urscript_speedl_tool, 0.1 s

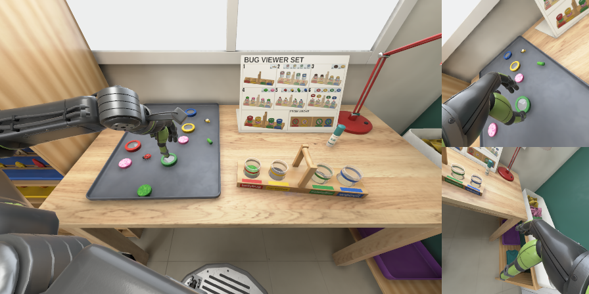R 498 272 -76, 0 100 0, 47 0 88, 96, tips 15 -12 123, 21 106 124, 4 106 125, -13 107 122, -28 104 102. L -162 355 362, 2 100 0, -4 0 -100, 52, tips 15 -13 125, 24 -80 126, 7 -81 125, -10 -40 66, -22 -39 59. Base. Head 20 45. Camera 1192, 0 70 71, 100 0 0

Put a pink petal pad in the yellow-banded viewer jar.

speedl(in_tool([0.000, 0.000, 0.000, 0.00, 0.00, 0.00]), a=5) # right
rq_move(0) # right
set_thumb([0.000, 0.000, 0.000]) # right
set_index([0.000, 0.000, 0.000]) # right
set_middle([0.000, 0.000, 0.000]) # right
set_ring([0.000, 0.000, 0.000]) # right
set_little([0.000, 0.000, 0.000]) # right
speedl(in_tool([-0.285, -0.021, 0.058, 0.05, -0.01, -0.85]), a=5) # left
rq_move(116) # left
set_thumb([0.000, 0.000, 0.000]) # left
set_index([0.000, 0.000, 0.000]) # left
set_middle([0.000, 0.000, 0.000]) # left
set_ring([0.000, 0.000, 0.000]) # left
set_little([0.000, 0.000, 0.000]) # left
set_base([0.000, 0.000, 0.00])
set_head([0.00, 0.00])
